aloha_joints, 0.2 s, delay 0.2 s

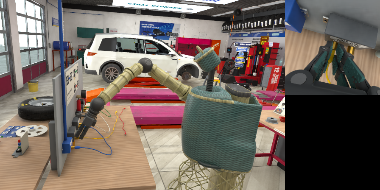R joints 125 -6 46 81 112 41 60, 855 234 123, 45 13 -88, 27 -96 0, 12. Torso joints 516. Base. Camera 359 1366 725, 10 -96 -26, -99 -11 6
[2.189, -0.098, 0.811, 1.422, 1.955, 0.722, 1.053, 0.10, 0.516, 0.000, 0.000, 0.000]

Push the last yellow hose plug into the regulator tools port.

[2.191, -0.097, 0.811, 1.426, 1.954, 0.722, 1.055, 0.22, 0.516, 0.000, 0.000, 0.000]
